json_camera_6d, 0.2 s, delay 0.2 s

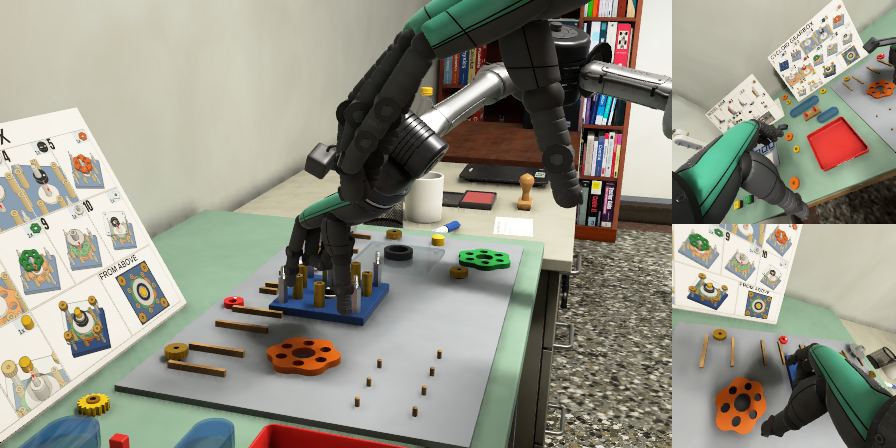R -24 77 912, -13 97 21, -62 -24 75, 61, tips 15 -5 125, 15 99 125, 6 43 74, -10 40 66, -22 39 60. L 73 -25 445, -1 96 28, 98 7 -21, 96, tips 15 12 123, 21 -106 124, 4 -106 125, -13 -107 122, -28 -104 102. Base. Camera 408, 1 -96 -28
{"right": {"position": [-0.024, 0.077, 0.912], "rotation": [-0.776, 0.035, -0.630, -0.618, -0.242, 0.748], "gripper": 0.061, "thumb": [0.015, -0.005, 0.125], "index": [0.015, 0.099, 0.125], "middle": [0.006, 0.043, 0.074], "ring": [-0.010, 0.040, 0.066], "little": [-0.022, 0.039, 0.060]}, "left": {"position": [0.073, -0.025, 0.445], "rotation": [0.217, -0.274, 0.937, 0.976, 0.069, -0.206], "gripper": 0.096, "thumb": [0.015, 0.012, 0.123], "index": [0.021, -0.106, 0.124], "middle": [0.004, -0.106, 0.125], "ring": [-0.013, -0.107, 0.122], "little": [-0.028, -0.104, 0.102]}, "base": [0.000, 0.000, 0.000]}

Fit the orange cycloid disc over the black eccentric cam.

{"right": {"position": [-0.028, 0.114, 0.887], "rotation": [-0.659, 0.093, -0.747, -0.748, -0.194, 0.635], "gripper": 0.061, "thumb": [0.015, -0.005, 0.124], "index": [0.015, 0.099, 0.125], "middle": [0.006, 0.043, 0.074], "ring": [-0.010, 0.040, 0.065], "little": [-0.021, 0.039, 0.059]}, "left": {"position": [0.073, -0.025, 0.445], "rotation": [0.217, -0.274, 0.937, 0.976, 0.069, -0.206], "gripper": 0.096, "thumb": [0.015, 0.012, 0.123], "index": [0.021, -0.106, 0.124], "middle": [0.004, -0.106, 0.125], "ring": [-0.013, -0.107, 0.122], "little": [-0.028, -0.104, 0.102]}, "base": [0.000, 0.000, 0.000]}
